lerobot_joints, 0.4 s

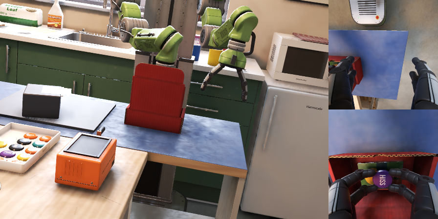R joints -32 14 25 61 135 125 78, 490 58 35, 0 -1 -100, 0 100 -1, 25, tips 19 -22 130, 18 19 130, -18 17 130, -18 -20 130. L joints 17 -35 67 84 68 -149 -44, 401 272 129, 7 -9 -99, 2 100 -8, 126, tips 18 74 147, 18 -74 147, -18 -74 147, -18 74 146. Torso joints 815. Base. Camera 1787 180 452, -95 -7 -29, -12 98 14
{"right_j1.pos": -32.3, "right_j2.pos": 14.4, "right_j3.pos": 24.5, "right_j4.pos": 61.1, "right_j5.pos": 135.4, "right_j6.pos": 125.3, "right_j7.pos": 78.1, "right_grip.pos": 20, "right_thumb_x.pos": 18.7, "right_thumb_y.pos": -22.3, "right_thumb_z.pos": 130.5, "right_index_x.pos": 18.4, "right_index_y.pos": 19.1, "right_index_z.pos": 130.3, "right_middle_x.pos": -18.4, "right_middle_y.pos": 17.5, "right_middle_z.pos": 130.0, "right_ring_x.pos": -18.4, "right_ring_y.pos": -19.6, "right_ring_z.pos": 130.4, "left_j1.pos": 17.4, "left_j2.pos": -34.8, "left_j3.pos": 67.0, "left_j4.pos": 83.7, "left_j5.pos": 67.5, "left_j6.pos": -149.2, "left_j7.pos": -44.3, "left_grip.pos": 100, "left_thumb_x.pos": 18.5, "left_thumb_y.pos": 73.7, "left_thumb_z.pos": 146.7, "left_index_x.pos": 18.4, "left_index_y.pos": -73.7, "left_index_z.pos": 146.6, "left_middle_x.pos": -18.4, "left_middle_y.pos": -73.9, "left_middle_z.pos": 146.7, "left_ring_x.pos": -18.4, "left_ring_y.pos": 73.9, "left_ring_z.pos": 146.4, "t1.pos": 814.5, "forward.pos": 0.0, "left.pos": 0.0, "turn_left.pos": 0.0}

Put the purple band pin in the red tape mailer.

{"right_j1.pos": -32.1, "right_j2.pos": 14.6, "right_j3.pos": 22.6, "right_j4.pos": 61.2, "right_j5.pos": 137.9, "right_j6.pos": 121.4, "right_j7.pos": 80.0, "right_grip.pos": 8, "right_thumb_x.pos": 18.8, "right_thumb_y.pos": -14.3, "right_thumb_z.pos": 125.5, "right_index_x.pos": 18.4, "right_index_y.pos": 7.3, "right_index_z.pos": 124.9, "right_middle_x.pos": -18.4, "right_middle_y.pos": 7.4, "right_middle_z.pos": 125.8, "right_ring_x.pos": -18.4, "right_ring_y.pos": -6.9, "right_ring_z.pos": 124.5, "left_j1.pos": 17.4, "left_j2.pos": -34.7, "left_j3.pos": 67.0, "left_j4.pos": 83.6, "left_j5.pos": 67.6, "left_j6.pos": -149.2, "left_j7.pos": -44.3, "left_grip.pos": 100, "left_thumb_x.pos": 18.5, "left_thumb_y.pos": 73.7, "left_thumb_z.pos": 146.7, "left_index_x.pos": 18.4, "left_index_y.pos": -73.6, "left_index_z.pos": 146.6, "left_middle_x.pos": -18.4, "left_middle_y.pos": -73.8, "left_middle_z.pos": 146.7, "left_ring_x.pos": -18.4, "left_ring_y.pos": 73.8, "left_ring_z.pos": 146.5, "t1.pos": 814.6, "forward.pos": 0.0, "left.pos": 0.0, "turn_left.pos": 0.0}
